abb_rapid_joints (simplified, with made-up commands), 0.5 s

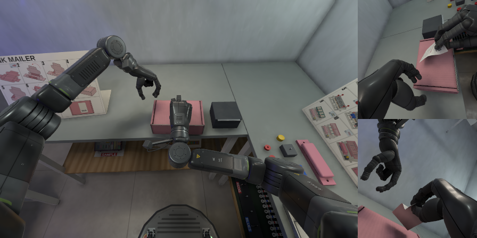R joints 41 17 -79 105 -57 -82 86, 507 9 945, 88 -2 -47, 47 -1 88, 0, tips 16 41 123, 24 52 125, 6 50 124, -10 43 56, -22 42 51. L joints 73 28 -61 67 88 -79 -25, 563 126 937, -22 3 -97, -48 87 14, 36, tips 15 -21 125, 24 -72 125, 6 -72 125, -10 -40 66, -21 -39 60. Torso joints 299. Base. Head 0 50. Camera 87 1 1383, 61 0 -79, 0 -100 0
T_ROB_R: MoveAbsJ [40.9,16.5,-79.3,104.7,-57.2,-81.8,86.1], v10, fine, tool0;
T_ROB_R: g_MoveTo 0.0;
T_ROB_R: Set_thumb [16.1,41.4,123.1];
T_ROB_R: Set_index [23.7,51.7,124.7];
T_ROB_R: Set_middle [5.6,50.1,123.7];
T_ROB_R: Set_ring [-10.3,42.7,55.8];
T_ROB_R: Set_little [-21.8,41.9,51.1];
T_ROB_L: MoveAbsJ [73.3,28.0,-61.2,66.8,88.0,-78.8,-24.9], v10, fine, tool0;
T_ROB_L: g_MoveTo 36.3;
T_ROB_L: Set_thumb [14.8,-20.9,124.6];
T_ROB_L: Set_index [24.2,-72.4,124.9];
T_ROB_L: Set_middle [6.2,-72.1,125.1];
T_ROB_L: Set_ring [-9.8,-39.9,65.7];
T_ROB_L: Set_little [-21.5,-39.1,59.6];
Set_torso [299.2];
Set_base [0.0,0.0,0.0];
Set_head [-0.1,49.9];

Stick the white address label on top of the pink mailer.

T_ROB_R: MoveAbsJ [41.1,16.6,-79.2,104.5,-57.0,-81.5,86.4], v10, fine, tool0;
T_ROB_R: g_MoveTo 0.5;
T_ROB_R: Set_thumb [18.1,48.5,121.0];
T_ROB_R: Set_index [21.6,45.7,122.7];
T_ROB_R: Set_middle [5.4,46.8,122.0];
T_ROB_R: Set_ring [-10.6,42.1,56.0];
T_ROB_R: Set_little [-21.1,41.0,51.9];
T_ROB_L: MoveAbsJ [73.2,28.0,-61.2,66.8,88.0,-78.7,-25.0], v10, fine, tool0;
T_ROB_L: g_MoveTo 36.7;
T_ROB_L: Set_thumb [14.8,-21.1,124.6];
T_ROB_L: Set_middle [6.3,-72.1,125.1];
T_ROB_L: Set_ring [-9.3,-40.0,65.9];
T_ROB_L: Set_little [-21.0,-39.7,59.6];
Set_head [-0.3,49.9];
